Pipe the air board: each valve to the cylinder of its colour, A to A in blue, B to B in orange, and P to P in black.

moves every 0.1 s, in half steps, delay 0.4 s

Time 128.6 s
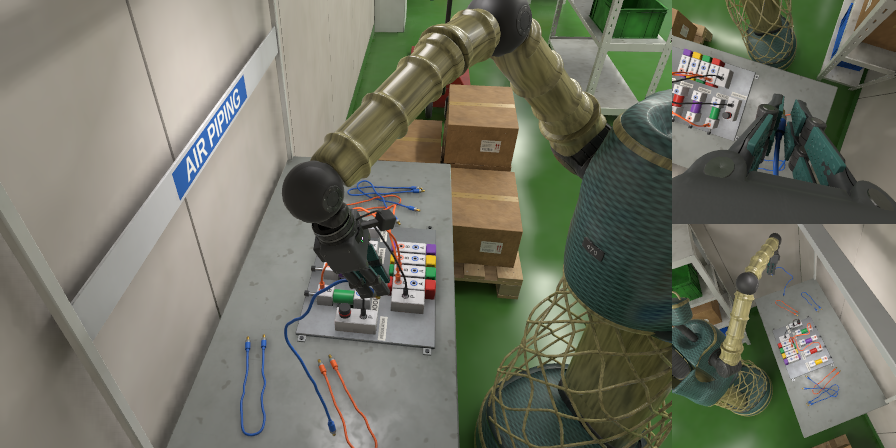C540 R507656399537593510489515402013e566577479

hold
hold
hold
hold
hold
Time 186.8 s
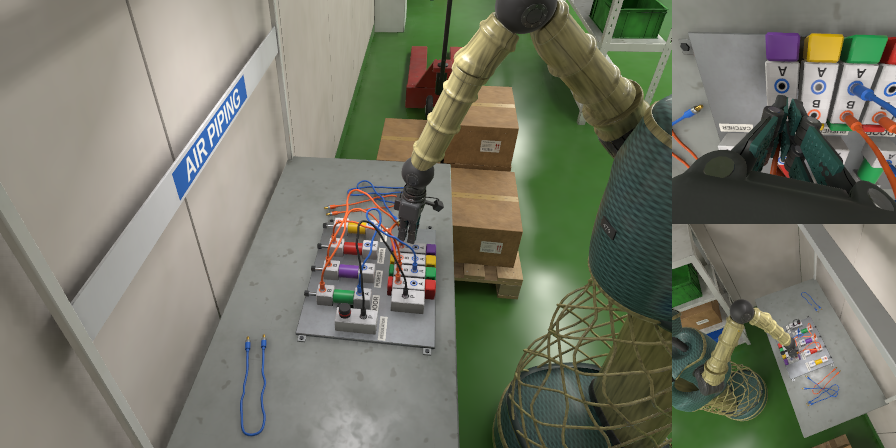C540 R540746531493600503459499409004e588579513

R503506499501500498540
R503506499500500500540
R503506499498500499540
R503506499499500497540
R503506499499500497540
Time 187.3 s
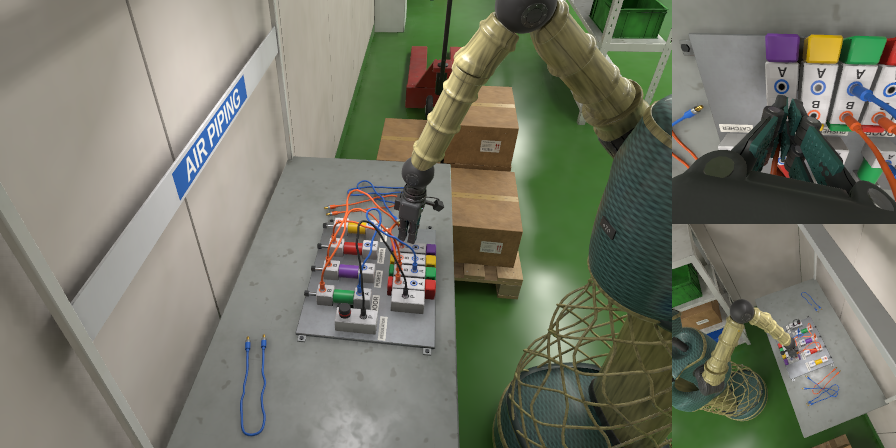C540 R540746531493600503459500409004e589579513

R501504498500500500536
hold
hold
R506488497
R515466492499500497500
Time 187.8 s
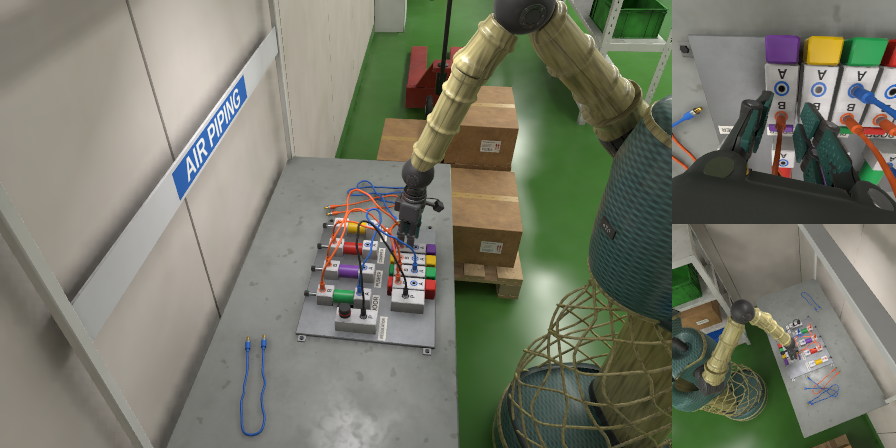C540 R540747531493600502459499409050e588579513

R527440496498502492480
R536420508492504485500
R534422529487508477500
R525442559481514467500
R510472580474518459500e463514578
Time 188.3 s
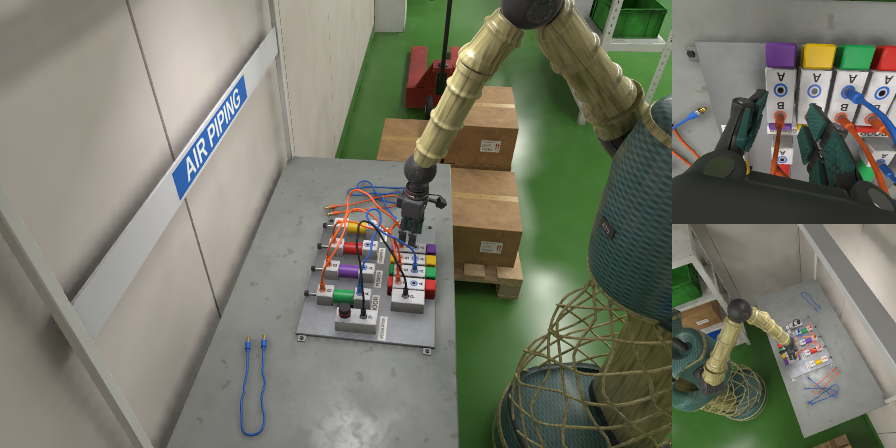C540 R542742530495600502459500409050e591577512

R492504593472522455500e427548608
R478532597469524456500e407576629
R467554596469526461500
R460566592470528463500
R459568589468528467500
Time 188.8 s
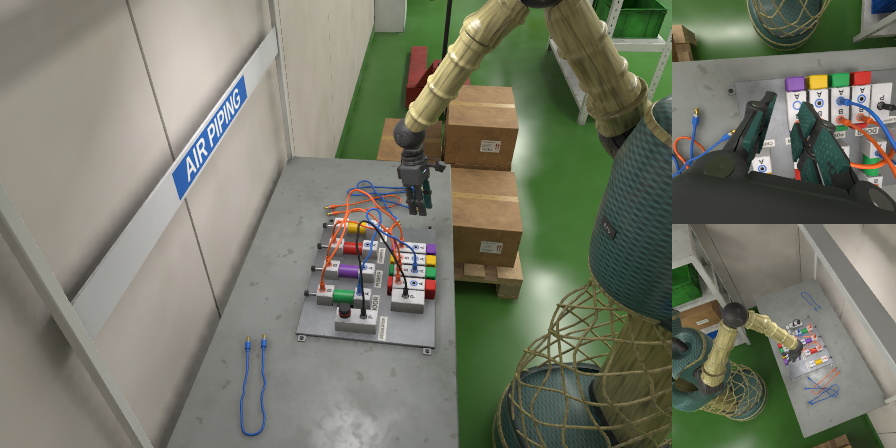C540 R549727544521596484448497415030e597569521

R465562583469532470500
R475554577468536472500
R484546560468538474500
R492538536472536476500
R495536518478532482500
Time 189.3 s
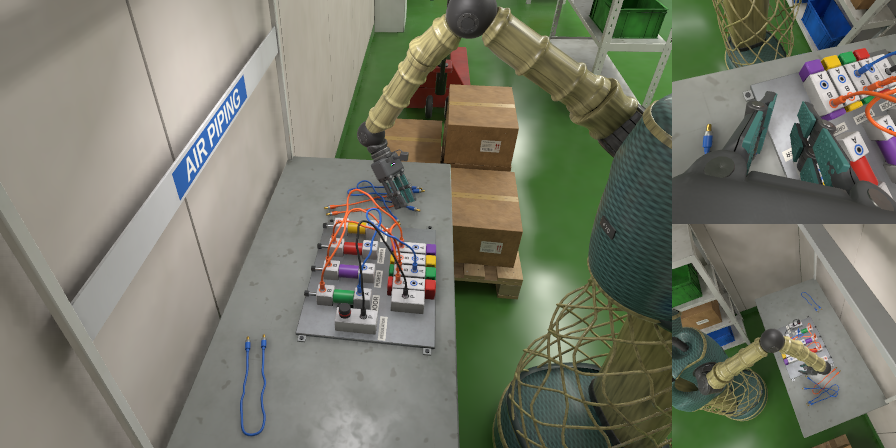C540 R539742569543574449427495432030e574597558

R497538505485524490500e495558543
R500532500492514494500
R501516498
R501504498500502500500
hold
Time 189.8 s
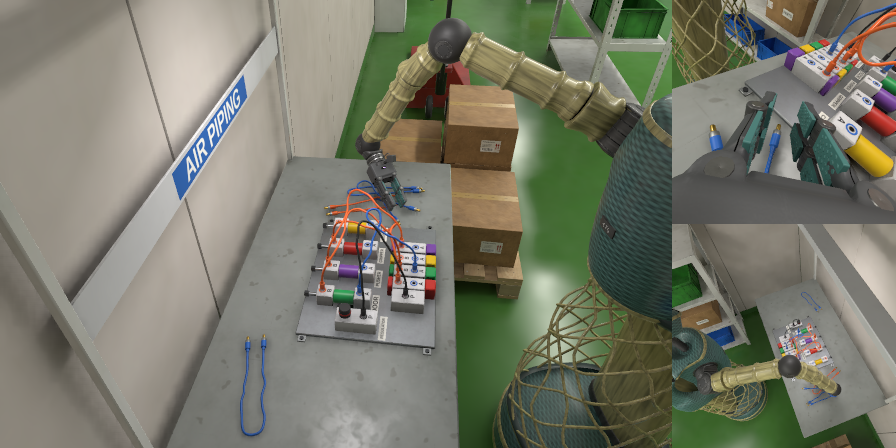C540 R536754581536548420409499459030e569624587

hold
hold
hold
R502498496
hold
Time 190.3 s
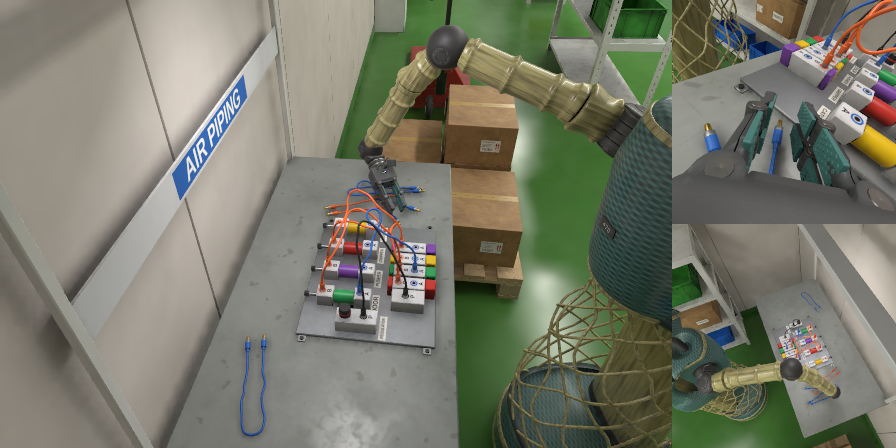C540 R536757581533545417407500463030e568630590

hold
R499500497
hold
hold
R499502502492500498500
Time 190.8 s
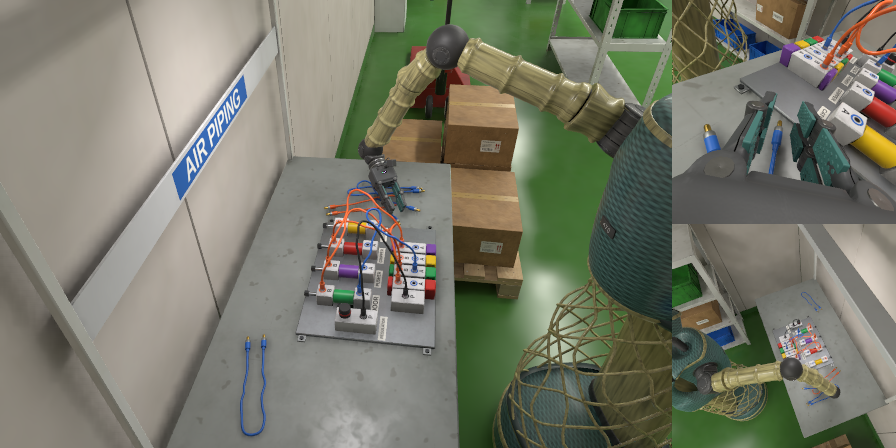C540 R536757581533546417407500463030e568629590

R495508504482500495500
R494520506487500495500
R498528504495500497500
R502526496
R503520495
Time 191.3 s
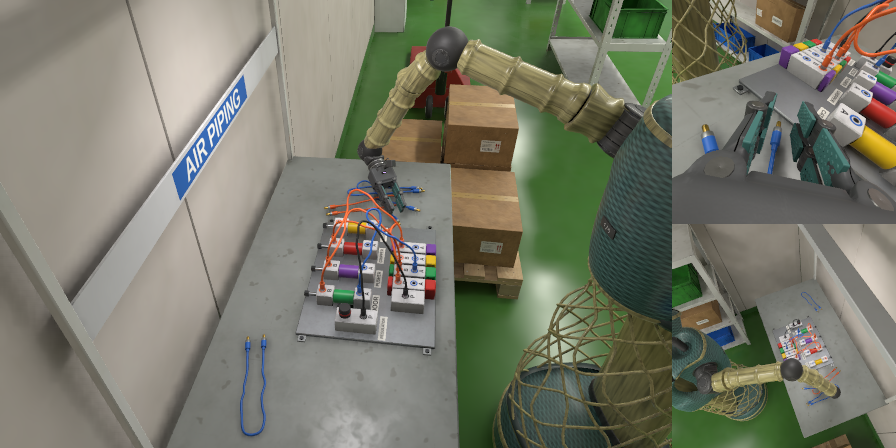C540 R536757581534542415407499463030e568631591

R501514498
R500510500502502501470
hold
hold
hold
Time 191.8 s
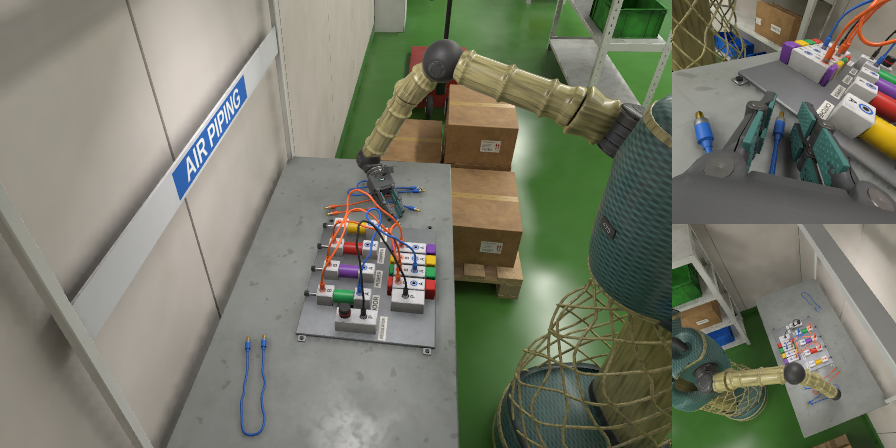C540 R535764581535537414407500463030e567640594

R498500499
R496478503501498503500
R494446506503498504500
R492414511507494508500e515424485
R489396517511488513500e520408475
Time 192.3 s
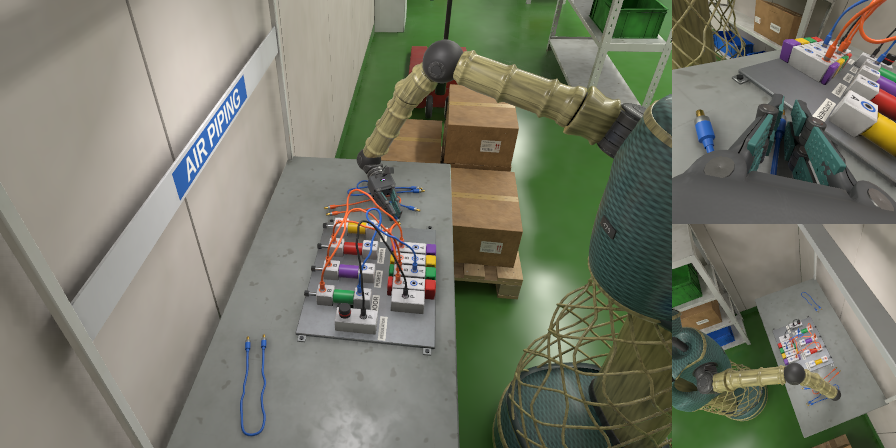C540 R535764582534537414407500463013e567641594

R483388523516484517500e527400471
R480386530517484520500e532400469
R478384533518482521500
R477384535518482521500
R475384534519482524500
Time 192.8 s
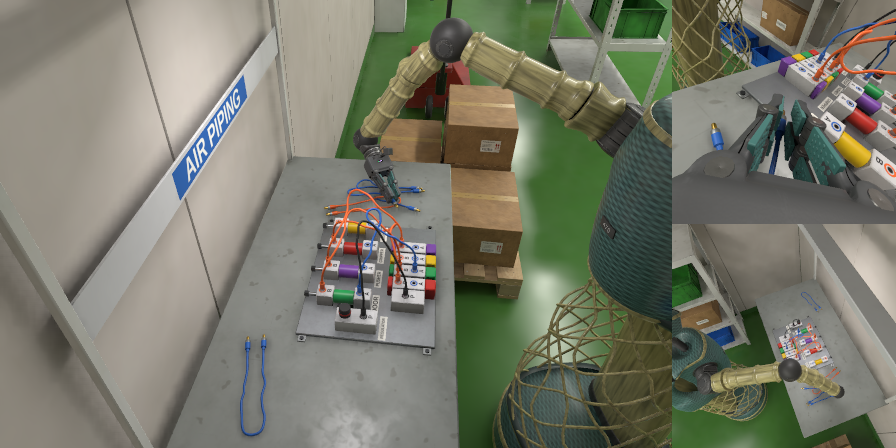C540 R533745585535546419410495458013e570625591

R475386534520482526500
R477386535520482526500e545420463
R477386535520484526500
R476386533520486526500
R478386533519486524500
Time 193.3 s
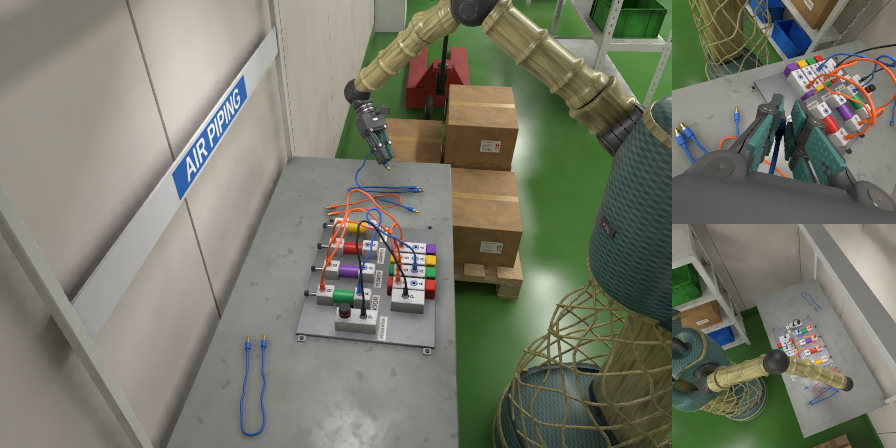C540 R526713595535567434420485442013e581599583

R480384530517486523500
R482386525514488521500e545450474
R488392514510492515500
R494404503505496507500
R500442500503498504500
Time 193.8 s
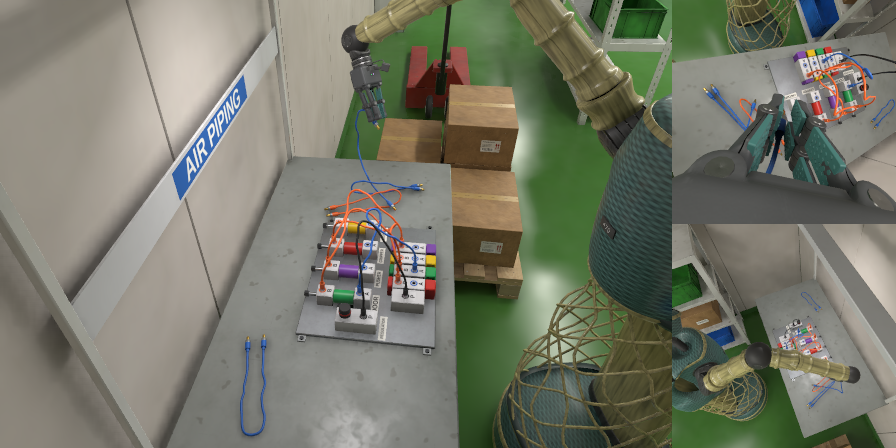C540 R520678606523586455435479427013e598576574

hold
R500502500
hold
hold
hold
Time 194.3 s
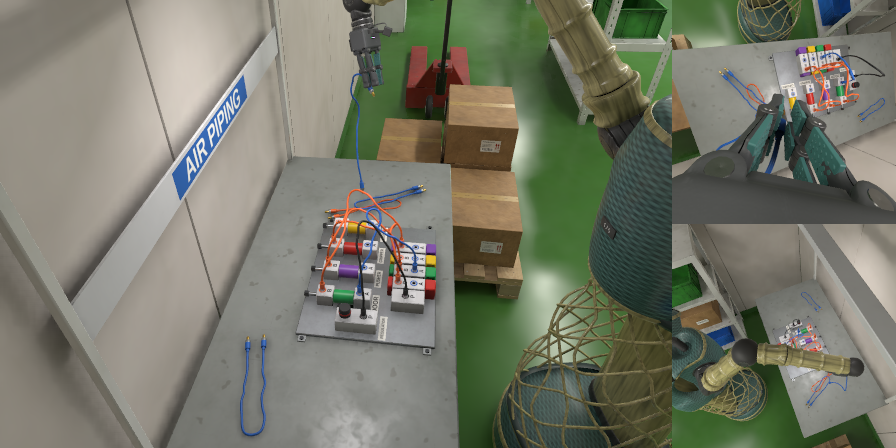C540 R518658608517590461440478423013e605569570

hold
hold
hold
hold
hold
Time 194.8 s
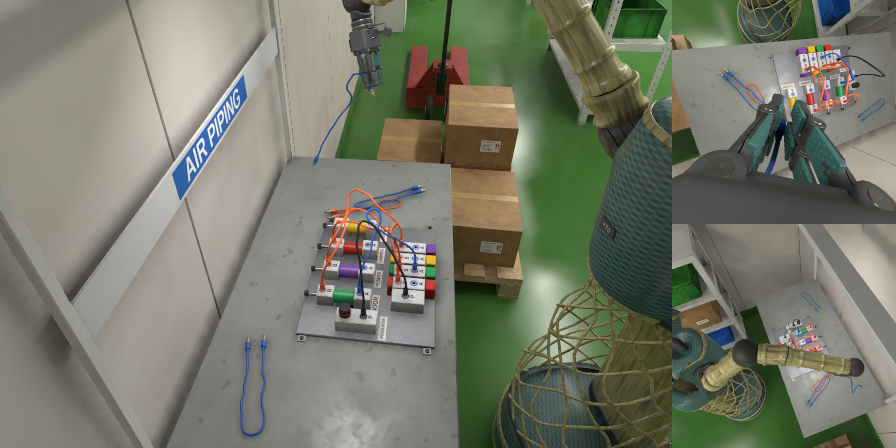C540 R518658608518590460440478423013e605569571

hold
hold
hold
hold
hold
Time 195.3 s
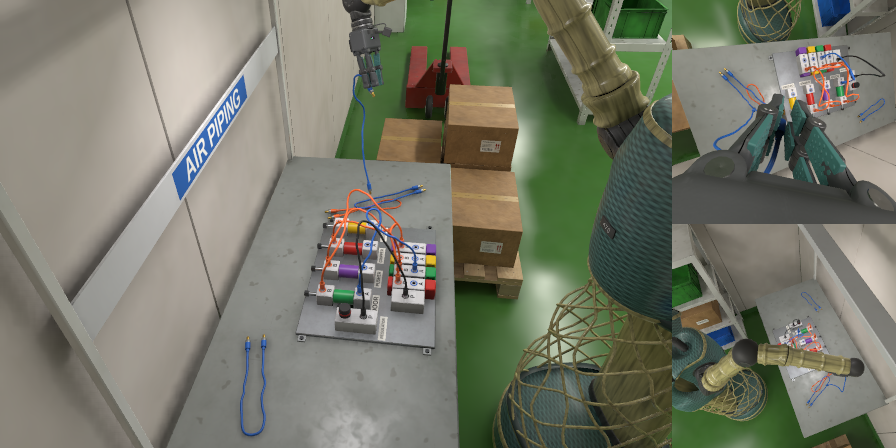C540 R518658608518590460440478423013e604569571

hold
hold
hold
hold
hold
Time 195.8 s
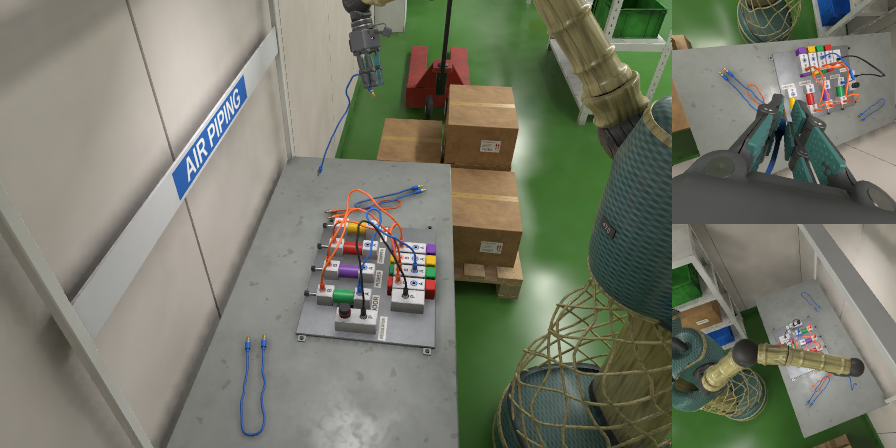C540 R518658608518590460440478423013e604569571

hold
hold
hold
hold
hold
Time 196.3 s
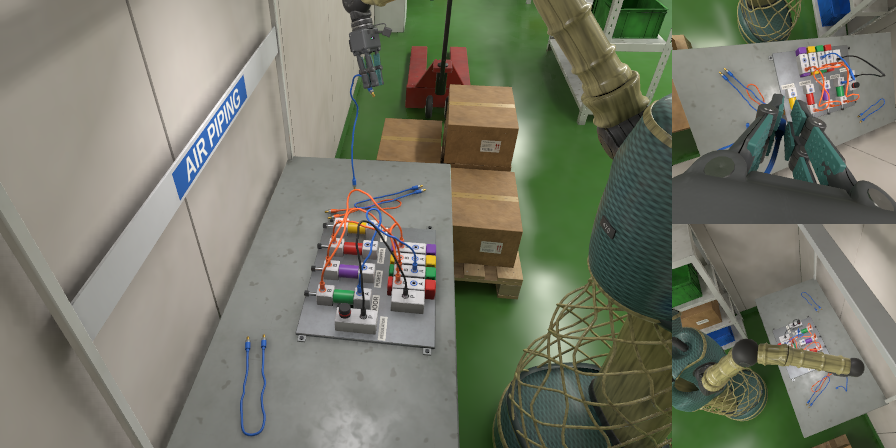C540 R518658608518590460440478423013e604569571

hold
hold
hold
hold
hold
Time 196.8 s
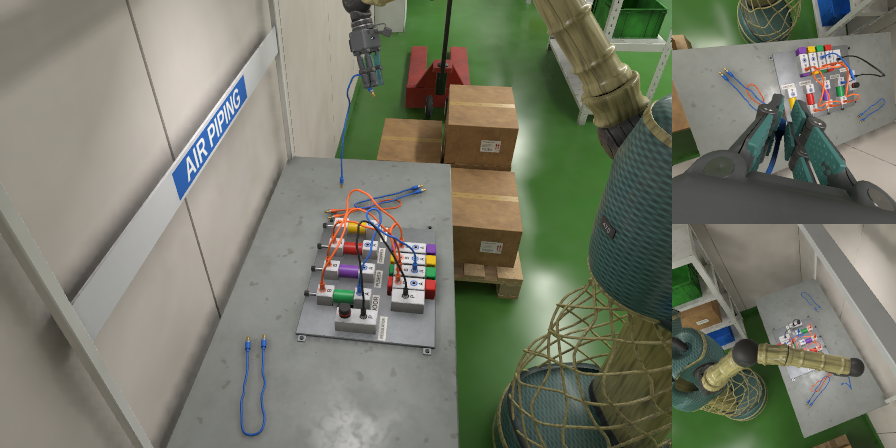C540 R518658608518590460440478423013e604569571

hold
hold
hold
hold
hold
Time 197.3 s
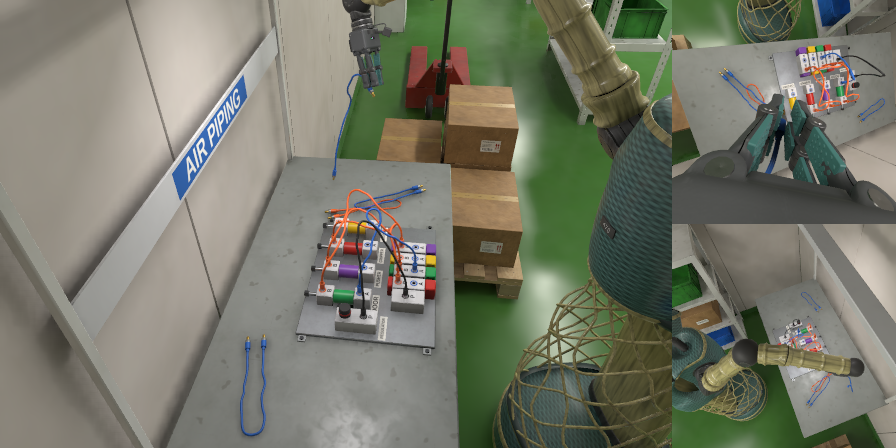C540 R518658608518590460440478423013e604569571

hold
hold
hold
hold
hold
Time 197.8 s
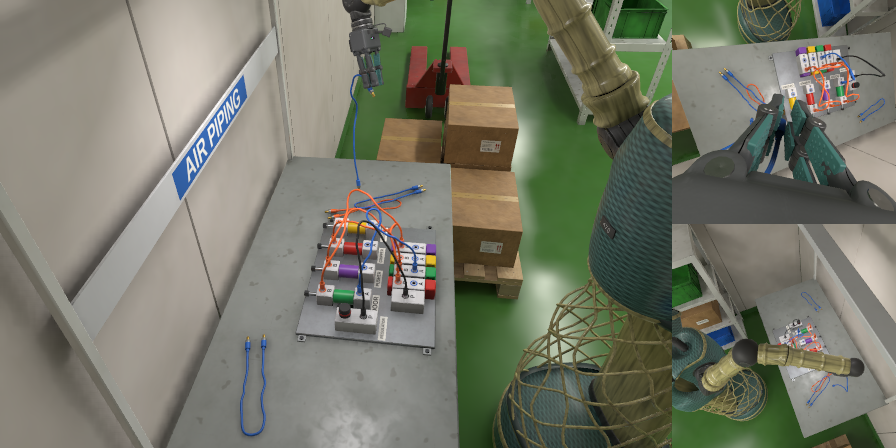C540 R518658608518590460440478423013e604569571

hold
hold
hold
hold
hold
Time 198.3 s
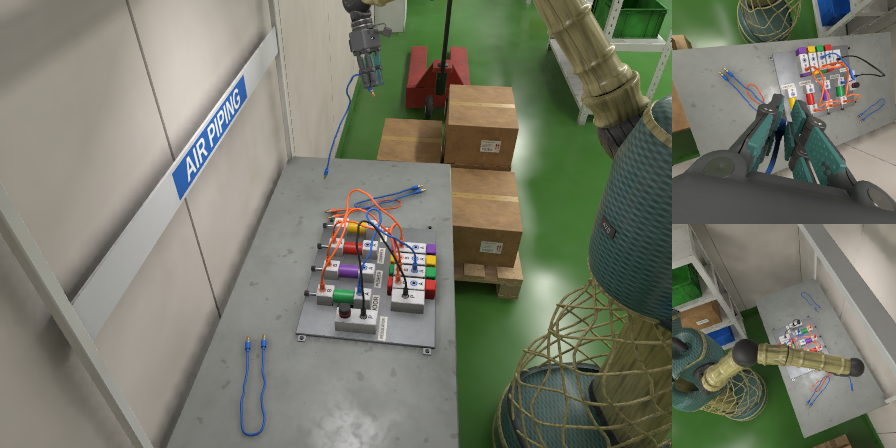C540 R518658608518590460440478423013e604569571

hold
hold
hold
hold
hold
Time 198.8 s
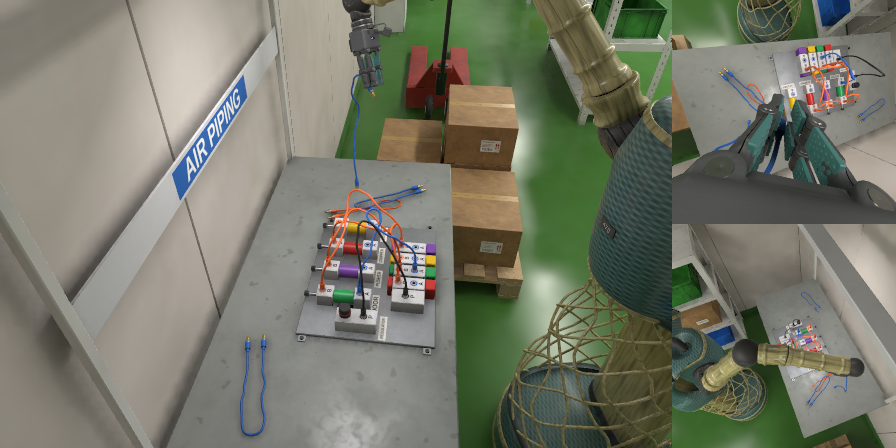C540 R518658608518590460440478423013e604569571

hold
hold
hold
hold
hold
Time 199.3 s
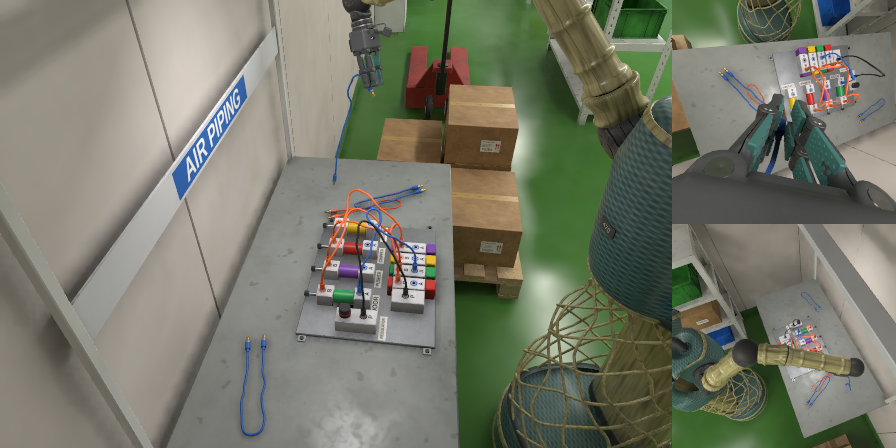C540 R518658608518590460440478423013e604569571

hold
hold
hold
hold
hold
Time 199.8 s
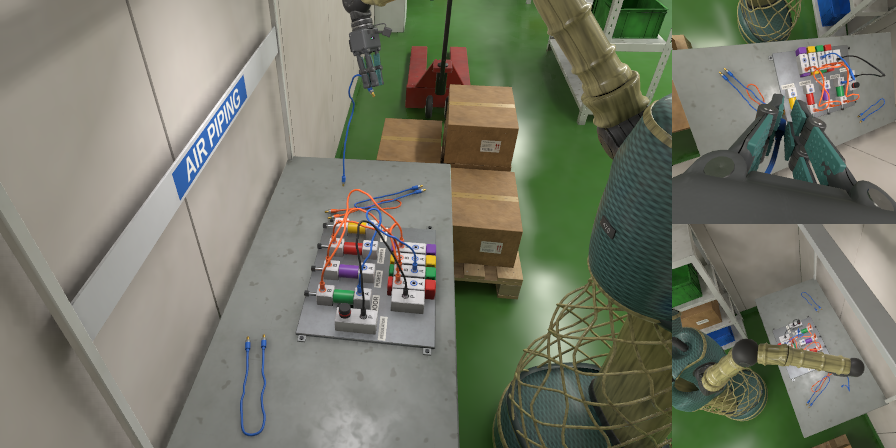C540 R518658608518590460440478423013e604569571

hold
hold
hold
hold
hold
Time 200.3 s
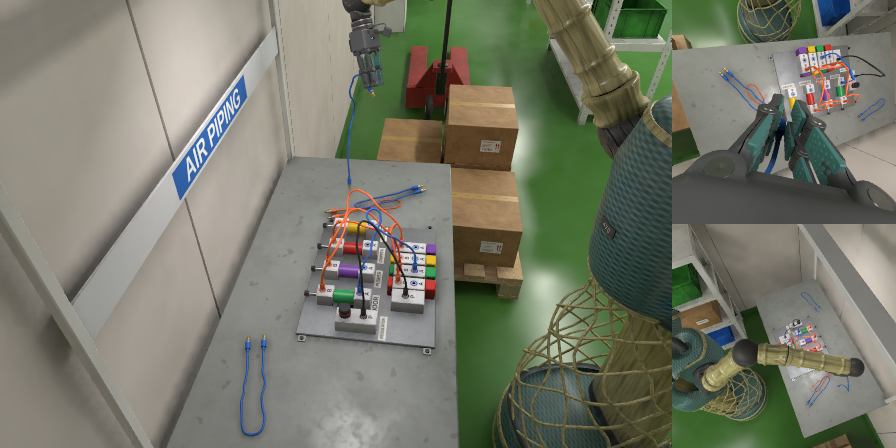C540 R518658608518590460440478423013e604569571

hold
hold
hold
hold
hold
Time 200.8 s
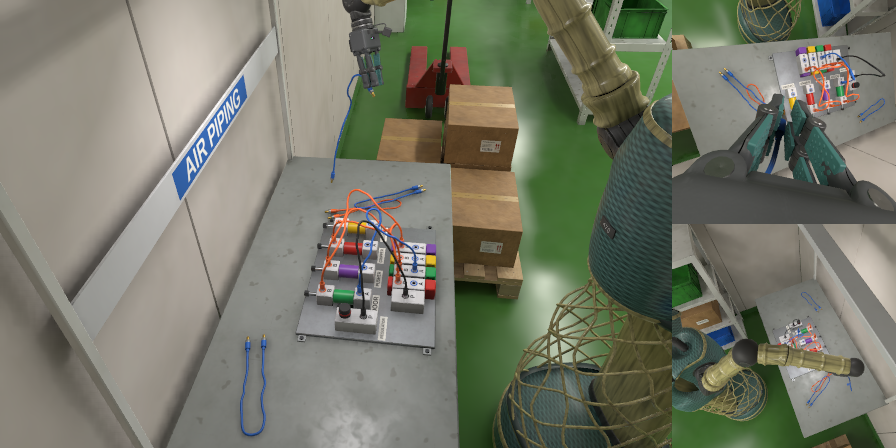C540 R518658608518590460440478423013e604569571

hold
hold
hold
hold
hold
